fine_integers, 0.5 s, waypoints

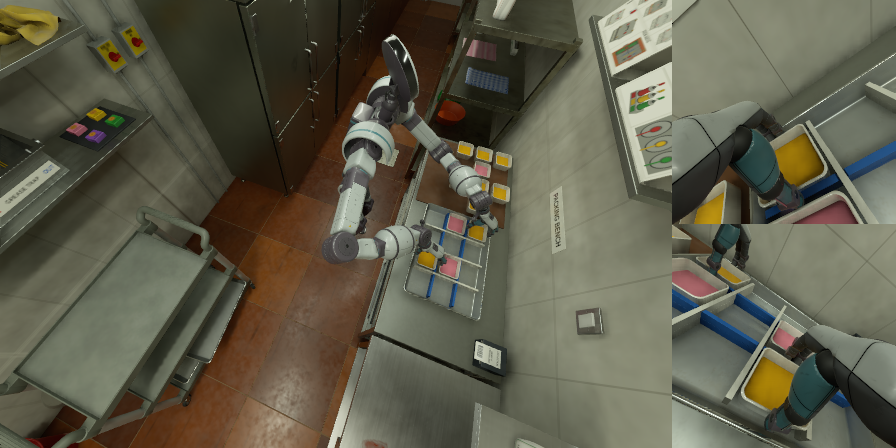R 503 -398 57, 3 -1 -100, 100 -3 3, 98, tips 21 0 153, 30 117 155, 6 118 154. L 747 -122 57, 0 1 -100, -100 3 0, 98, tips 21 2 154, 29 -117 155, 6 -117 155. Base. Camera 157 -1013 1288, -15 44 -89, 93 37 3
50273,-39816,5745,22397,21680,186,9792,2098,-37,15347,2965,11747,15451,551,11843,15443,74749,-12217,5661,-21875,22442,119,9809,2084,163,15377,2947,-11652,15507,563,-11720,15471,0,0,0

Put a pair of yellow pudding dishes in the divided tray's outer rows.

50255,-39817,5746,22415,21692,163,10174,2095,-162,15343,2978,11974,15436,551,12070,15435,74747,-12220,5662,-21878,22428,93,10235,2073,340,15370,2950,-11763,15506,561,-11961,15463,4,13,0
